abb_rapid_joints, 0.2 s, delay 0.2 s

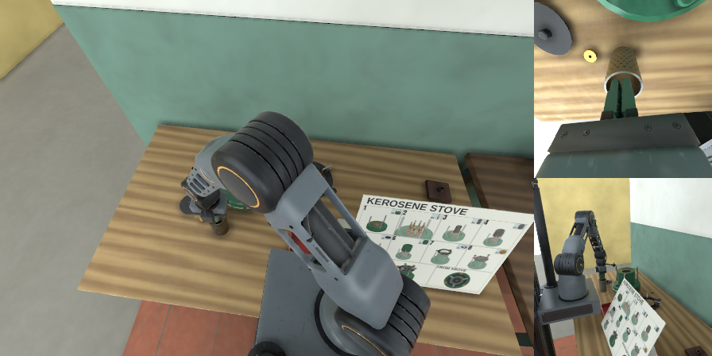R joints -60 44 106 0 31 55, 279 385 114, 0 -1 -100, 10 -100 1, 3. Torso joints 587. Base. Head 9 58. Camera 8 178 820, 52 8 -85, 16 -99 0
MoveAbsJ [-60.5,43.7,105.7,-0.3,31.0,55.1], vmax, fine, tool0;
g_MoveTo 3.1;
Set_torso [587.4];
Set_base [0.0,0.0,0.0];
Set_head [9.2,58.4];

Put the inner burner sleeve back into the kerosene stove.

MoveAbsJ [-60.4,46.5,104.9,-0.3,29.1,55.3], vmax, fine, tool0;
g_MoveTo 23.1;
